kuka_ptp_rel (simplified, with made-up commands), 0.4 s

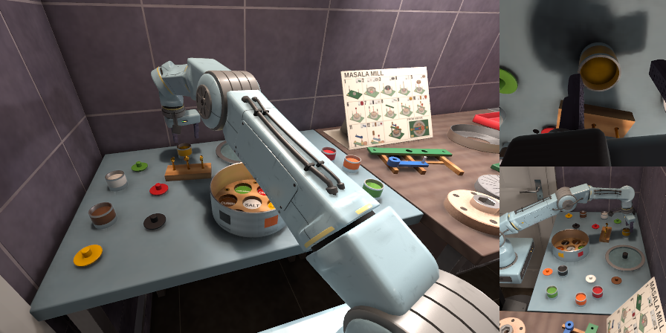R joints -16 65 7 36 -31 85 -20, 759 225 70, 13 5 -99, 26 -97 -1, 61. Torso joints 479. Camera 17 188 402, 81 -24 -53, -28 -96 0

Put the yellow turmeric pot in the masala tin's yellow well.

PTP_REL {A1 -0.35, A2 -1.82, A3 0.50, A4 6.48, A5 1.47, A6 -5.81, A7 3.58}
